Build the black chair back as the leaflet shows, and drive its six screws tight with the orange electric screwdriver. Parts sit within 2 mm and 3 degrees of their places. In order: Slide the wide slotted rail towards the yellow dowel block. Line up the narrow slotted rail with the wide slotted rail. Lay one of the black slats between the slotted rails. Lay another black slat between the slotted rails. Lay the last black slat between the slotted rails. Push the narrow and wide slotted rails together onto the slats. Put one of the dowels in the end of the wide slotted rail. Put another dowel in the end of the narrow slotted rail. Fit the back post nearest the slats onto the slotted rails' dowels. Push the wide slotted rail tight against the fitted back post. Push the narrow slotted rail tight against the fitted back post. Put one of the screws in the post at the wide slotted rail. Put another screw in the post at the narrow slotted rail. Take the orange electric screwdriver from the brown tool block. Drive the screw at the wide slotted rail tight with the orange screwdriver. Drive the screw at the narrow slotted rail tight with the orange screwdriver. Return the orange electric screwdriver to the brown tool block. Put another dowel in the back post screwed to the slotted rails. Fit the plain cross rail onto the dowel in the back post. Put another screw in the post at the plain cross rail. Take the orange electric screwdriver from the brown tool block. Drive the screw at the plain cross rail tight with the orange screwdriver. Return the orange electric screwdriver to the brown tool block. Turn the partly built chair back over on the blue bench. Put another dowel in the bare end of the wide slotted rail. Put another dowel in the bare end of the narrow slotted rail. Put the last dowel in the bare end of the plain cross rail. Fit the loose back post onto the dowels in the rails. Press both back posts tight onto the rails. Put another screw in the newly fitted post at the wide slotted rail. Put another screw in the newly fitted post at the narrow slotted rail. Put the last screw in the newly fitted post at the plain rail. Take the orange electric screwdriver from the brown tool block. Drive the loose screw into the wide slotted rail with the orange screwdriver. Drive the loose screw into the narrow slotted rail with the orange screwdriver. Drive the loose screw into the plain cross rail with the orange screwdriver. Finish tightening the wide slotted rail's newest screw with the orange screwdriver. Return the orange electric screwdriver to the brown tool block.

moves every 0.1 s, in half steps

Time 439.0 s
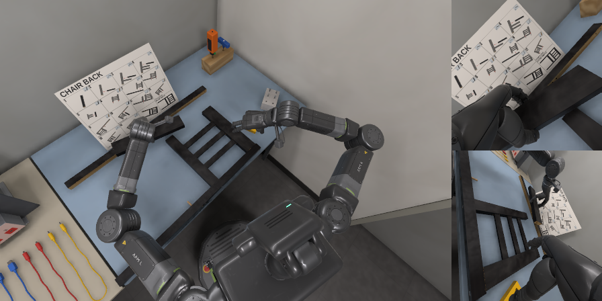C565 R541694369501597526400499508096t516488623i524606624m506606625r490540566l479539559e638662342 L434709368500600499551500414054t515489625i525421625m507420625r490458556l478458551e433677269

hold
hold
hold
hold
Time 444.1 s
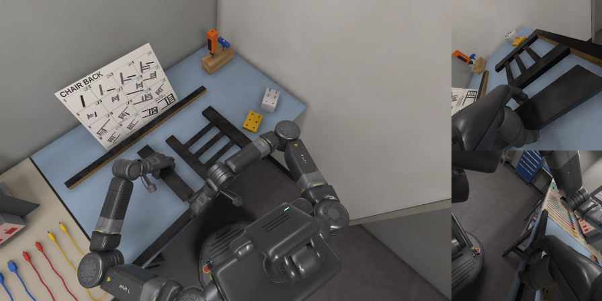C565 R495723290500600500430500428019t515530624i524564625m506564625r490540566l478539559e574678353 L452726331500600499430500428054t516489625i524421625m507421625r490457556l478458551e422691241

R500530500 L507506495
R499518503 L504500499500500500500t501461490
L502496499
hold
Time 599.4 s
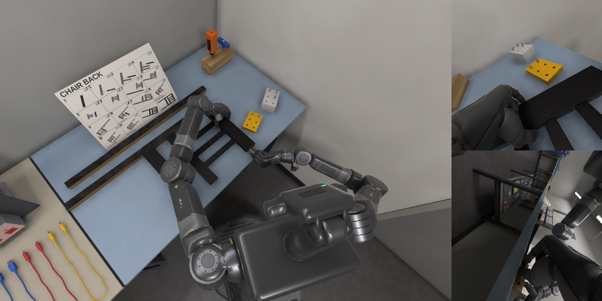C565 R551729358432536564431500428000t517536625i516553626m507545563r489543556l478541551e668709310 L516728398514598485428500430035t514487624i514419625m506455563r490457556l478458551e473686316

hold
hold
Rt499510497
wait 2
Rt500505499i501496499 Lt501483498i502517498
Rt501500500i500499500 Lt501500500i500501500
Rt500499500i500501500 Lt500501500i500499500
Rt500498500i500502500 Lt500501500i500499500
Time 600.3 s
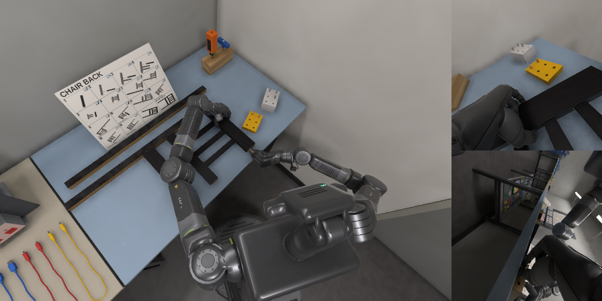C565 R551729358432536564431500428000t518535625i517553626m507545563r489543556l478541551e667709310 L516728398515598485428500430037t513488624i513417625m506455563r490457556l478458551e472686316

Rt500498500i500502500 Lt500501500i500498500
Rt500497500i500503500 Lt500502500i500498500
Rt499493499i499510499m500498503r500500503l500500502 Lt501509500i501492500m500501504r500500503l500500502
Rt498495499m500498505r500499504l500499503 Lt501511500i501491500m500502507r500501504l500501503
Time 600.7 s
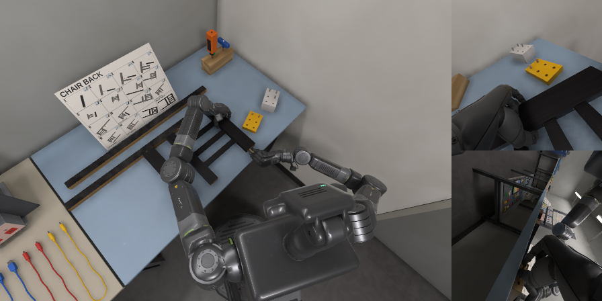C565 R551729359432536564431500428004t518531625i516557625m507545564r489542556l478541551e667709310 L516728398515598485428500430042t513492624i513413625m506456563r490457557l478458551e472686316

Rt498498500i499507500m500499508r500498507l501498506 Lt501508500i501494500m500501509r500502507l501502506
R499498498t498500500 Lt501503500
Rt499501500m500500504r500500504l500500503 Lt501500500i501500500m500499504r499500503l500500503
Rm500500502r500500502l500500502 Lm500500502r500500502l500500502
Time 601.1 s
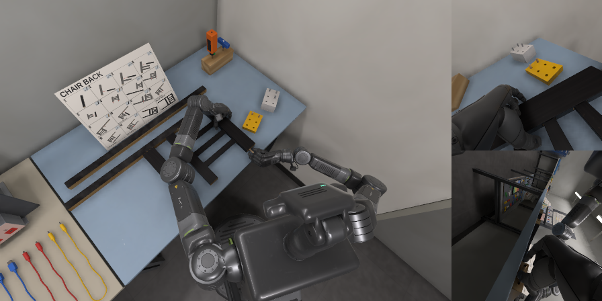C565 R551729359432536564431500428009t515529624i516564626m507543572r490541564l478540557e667709310 L516728398515598485428500430053t515499624i515407625m506456573r490459563l478460557e472686316

Rm500500502r500500502 Lm500500502r500500502l500500502
Rm499500502 Ll501501502
Rr500500502l501500501 Lr500500502
R505494491l501500501 L499486498
R517486478m500501501 L499466496
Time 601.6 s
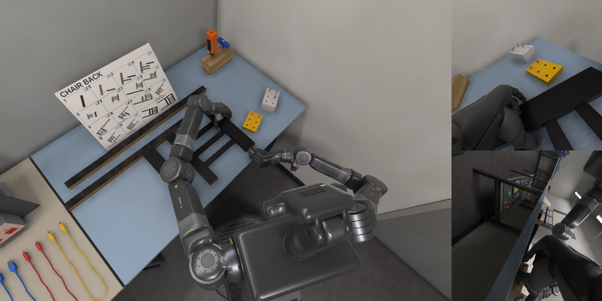C565 R551729358432536564431500428009t515529624i516564626m506543574r490541566l479539559e668709310 L516727398515598484428500430052t515499624i515407625m506457574r490459566l479461559e472685316

R524468473t500499500i500501500 L500442494503504501500t500494500i500506500
R519444477e529456502 L499424487508510503500
R511434485 L497418482511516506500i500506500
R505442491 L495422476514520507500i500502500e474466495
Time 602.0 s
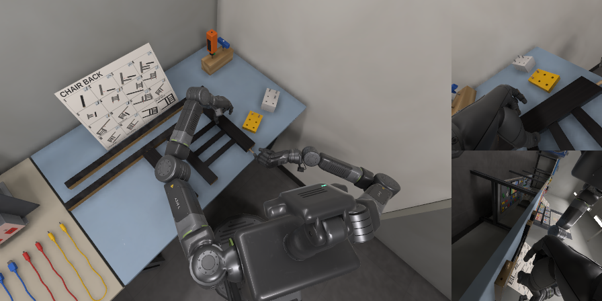C565 R556718354433536565431500428011t515528624i516565626m506544574r490541566l479539559e674700309 L515711396510599490423501436044t515494624i515414625m506457574r490459566l479461559e469680315

R500462496 L496434474514524507500t500491500i500510500m500500499r500500499l500500499e476470493
L495442472514524509500t500498500i500501500m500499500r500501500l500500501
R499494496 L495452476512520508500t500492500i500508500m500500499r500500499l500500499
L496466484509514505500t500502500i500496500m500500501r500500501l500500501
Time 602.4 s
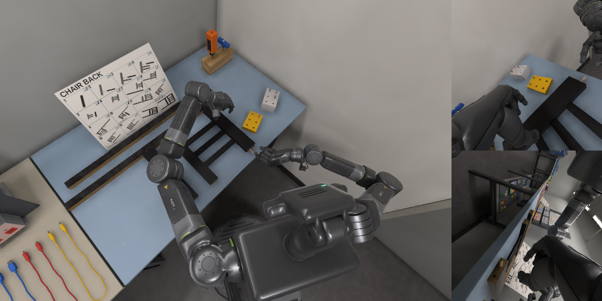C565 R556714354432536565431500428011t515528624i516565626m506544574r490541566l479539559e674698310 L514700392503600498414502449035t515488624i515420625m506456574r490460566l479461559e464675314

L498478490505508502500
hold
hold
hold
hold
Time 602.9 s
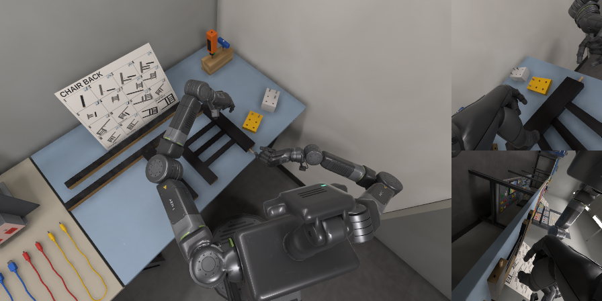C565 R556714354432536565431500428011t515528624i516565626m506544574r490541566l479539559e675698310 L514699391503600500413502451040t515491624i515415625m506456575r490460567l479461560e463674314

B499499503
B497494513
B494488528
B492481543
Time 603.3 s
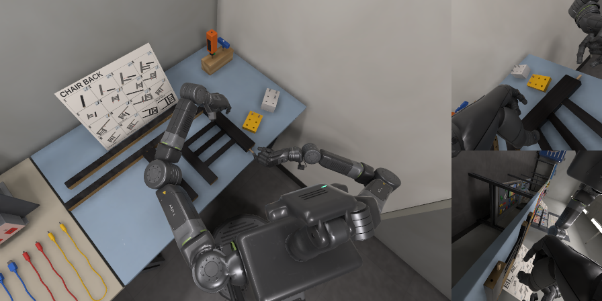C565 R553714352429536561435500424011t515528624i516565626m506544574r490541566l479539559e675698314 L509699388503600500416502446040t515491624i515415625m506456575r490460567l479461560e463674309

B489476554
B487472564
R502498499 B486469570
B486468574
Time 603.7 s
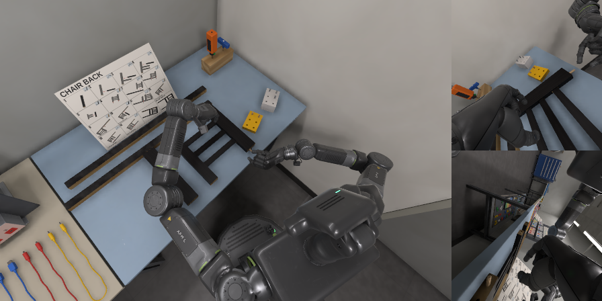C565 R546714347419536546451500413011t515528624i516565626m506544574r490541566l479539559e673698332 L497699374503600500428502431040t515491624i515415625m506456575r490460567l479461560e466674289

B486468574
B487469570
B488471565
B489476555
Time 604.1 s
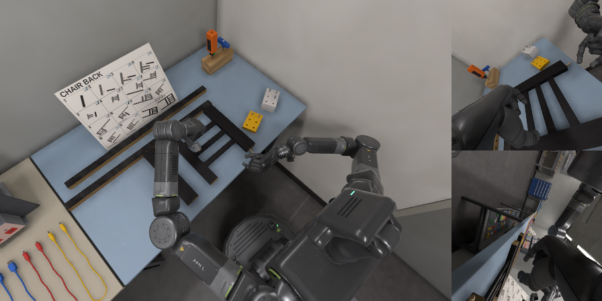C565 R540714341411536528469500405011t515528624i516565626m506544574r490541566l479539559e666698352 L486699357503600501443502418040t515491624i515415625m506456575r490460567l479461560e473674267

B491482543
B494488529
B497494514
hold
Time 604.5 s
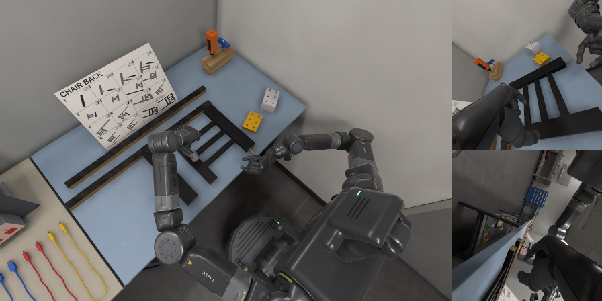C565 R538714339409536522477500403011t515528624i516565626m506544574r490541566l479539559e662698361 L483699350503600501449502414040t515491624i515415625m506456575r490460567l479461560e478674257

hold
hold
hold
R504496509494504496500 L505510491501506504500
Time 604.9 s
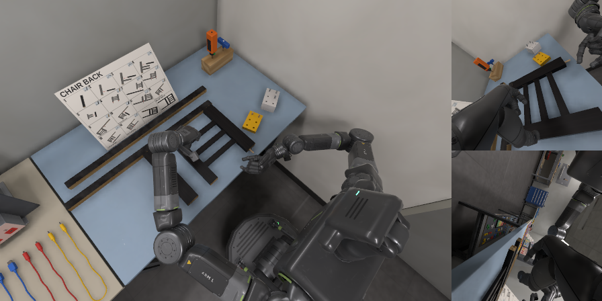C565 R538714339409536522476499403011t515528624i516565626m506544574r490541566l479539559e662698360 L483699350502600501449502414040t515491624i515415625m506456575r490460567l479461560e478674258

R504494522487510490500 L505528485506512509500
R506492536481516484500 L506546478507518512500
R507492545477518481500 L510552477510524513500
R507492549477520479500 L511554474510526515500
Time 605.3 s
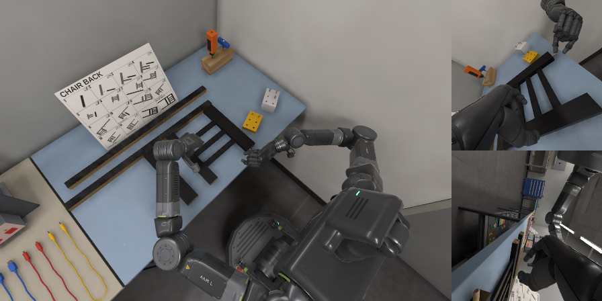C565 R539714346416547525467490406011t515528624i516565626m506544574r490541566l479539559e663694362 L484707347495600506439502421040t515491624i515415625m506456575r490460567l479461560e476680253

R507492549475520480500 L510550477508522514500
R507492549475522480500 L506538483506516510500
R508492546475520480500 L504524488505512507500
R508490548477520479500 L502510493
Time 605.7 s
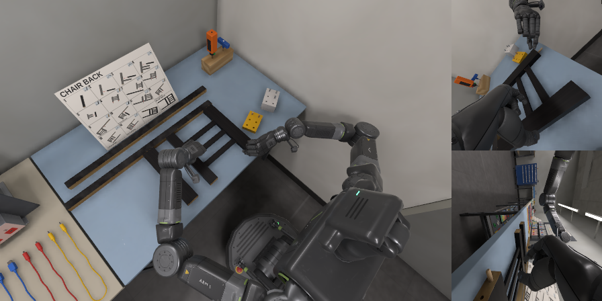C565 R542713358430566526449479417011t515528624i516565626m506544574r490541566l479539559e663690363 L485716344488598512428500430040t515491624i515415625m506456575r490460567l479461560e476686248

R507490551477520479500
R507492551475520480500
R507494549475520480500
R507492549475522480500
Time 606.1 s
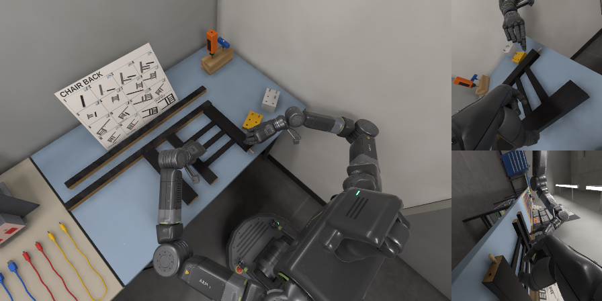C565 R544713368442578523436473428011t515528624i516565626m506544574r490541566l479539559e661688365 L485717344488599512428500430040t515491624i515415625m506456575r490460567l479461560e476686248

R507492549474522478500
R507492549477520479500
R505492550477520479500
R505492552475520480500 L500498496
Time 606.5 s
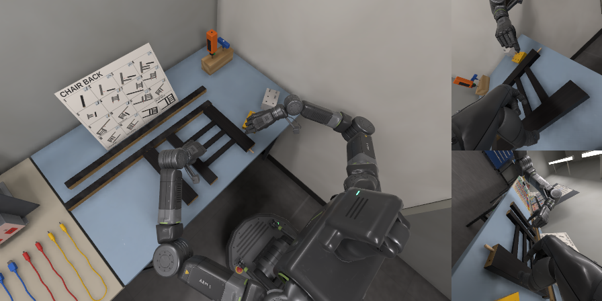C565 R546712380460591513420472446011t515528624i516565626m506544574r490541566l479539559e657687368 L485716344488599512428500430040t515491624i515415625m506456575r490460567l479461560e476686248

R507494551475520480500
R507494551476520477500
R507494551477520479500
R505492552477520479500
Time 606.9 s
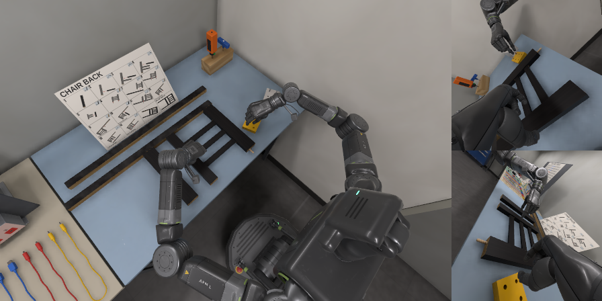C565 R548711389473596502411476461011t515528624i516565626m506544574r490541566l479539559e650686370 L485716344488599512428500430040t515491624i515415625m506456575r490460567l479461560e476686248

R508494553475522480500
R507494551477520479500e460484514
R507494551477520479500
R505494552477520479500
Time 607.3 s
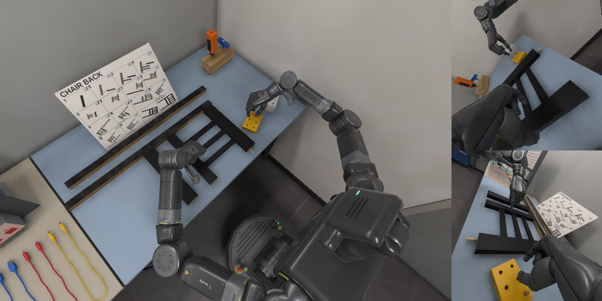C565 R550711402488598484403485482011t515528624i516565626m506544574r490541566l479539559e642684373 L485716344488599512428500430040t515491624i515415625m506456575r490460567l479461560e476686248

R505496552477520479500
R507496551477520479500
R508496546479518480500
R505496535484514487500
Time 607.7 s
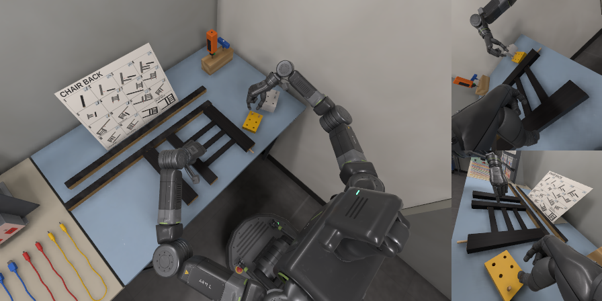C565 R552710412499595469400497497011t515528624i516565626m506544574r490541566l479539559e631680376 L485717344488599512428500430040t515491624i515415625m506456575r490460567l479461560e476686248

R504496520490508491500
R503496507496504495500
hold
hold
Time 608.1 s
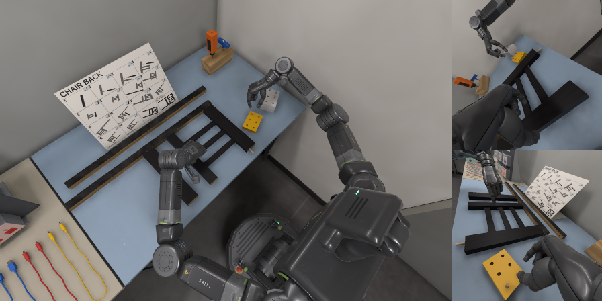C565 R553710414500594465400500499011t515528624i516565626m506544574r490541566l479539559e627679376 L485716344488599512428500430040t515491624i515415625m506456575r490460567l479461560e476686248

R500518496
R502538495
R503548497
R503540497
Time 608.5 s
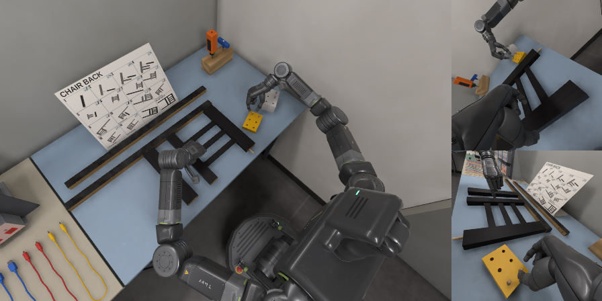C565 R553718413500594465400500499011t515528624i516565626m506544574r490541566l479539559e627682375 L485717344488599512428500430040t515491624i515415625m506456575r490460567l479461560e476686248

R502534495
R500524496
R501512497
hold
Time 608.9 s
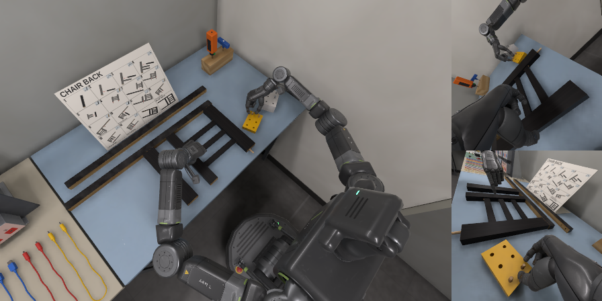C565 R553723413500594465400500499011t515528624i516565626m506544574r490541566l479539559e627684375 L485716344488599512428500430040t515491624i515415625m506456575r490460567l479461560e476686248

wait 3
Rt500503500i500497500
Rt500505500i500495500
Rt500505500i500495500
Rt500505500i500494500
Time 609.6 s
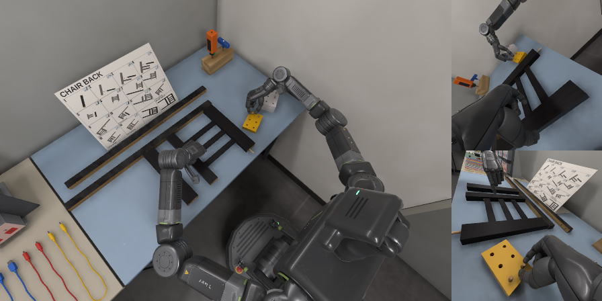C565 R553723413500594466400500499004t515533624i516561626m506544574r490541566l479539559e628684375 L485716344488599512428500430040t515491624i515415625m506456575r490460567l479461560e476686248

Rt499504500i500494500
Rt500504500i501494500
Rt500505500i501494500
Rt500502500i500498500
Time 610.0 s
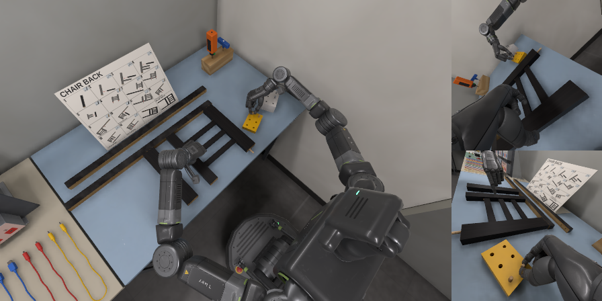C565 R553723413500594466400500499000t515536625i516556627m506544574r490541566l479539559e628684375 L485716344488599512428500430040t515491624i515415625m506456575r490460567l479461560e476686248

Rt501505498i501494497m500500499r500500499
Rt501508497i502489496m500500497r500500497l500500497
Rt501509497i502491496l501500497
Rt501511497i502490497m500500497r500500497
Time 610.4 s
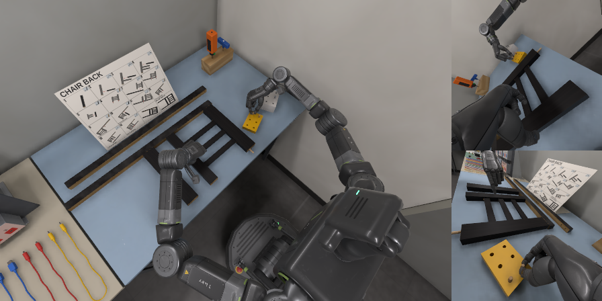C565 R553723413500594466400500499000t515537624i517554626m506544572r490541563l479539557e628684375 L485717344488599512428500430040t515491624i515415625m506456575r490460567l479461560e476686248

Ri501490497m500500497r500500497l501501498
Rm500500497l500500498
Rt501509497i501489496m500500497r500500497l500500498
Rt500507498i501492497l500500499
